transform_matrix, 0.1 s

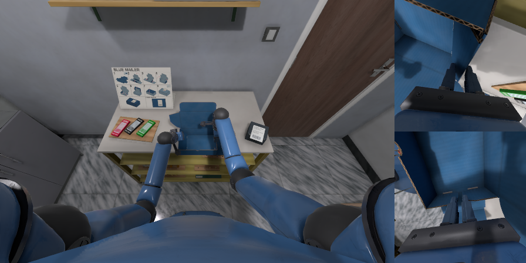R 574 -117 876, 2 0 -100, 100 1 2, 14. L 598 110 871, 60 -20 -77, -1 97 -26, 25. Base. Head 0 55. Camera 98 2 1629, 58 0 -82, 0 -100 0
right matrix: -0.007 1.000 0.016 0.574 1.000 0.007 -0.005 -0.117 -0.005 0.016 -1.000 0.876; gripper: 0.014
left matrix: -0.799 -0.008 0.601 0.598 -0.163 0.965 -0.203 0.110 -0.579 -0.260 -0.773 0.871; gripper: 0.025
base: 0.000 0.000 0.000
head: 0.000 0.960

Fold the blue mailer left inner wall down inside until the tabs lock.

right matrix: -0.008 1.000 0.005 0.573 1.000 0.008 -0.003 -0.119 -0.003 0.005 -1.000 0.867
left matrix: -0.809 -0.002 0.588 0.600 -0.087 0.989 -0.116 0.108 -0.581 -0.145 -0.801 0.852; gripper: 0.028
base: 0.000 0.000 -0.001
head: 0.001 0.960
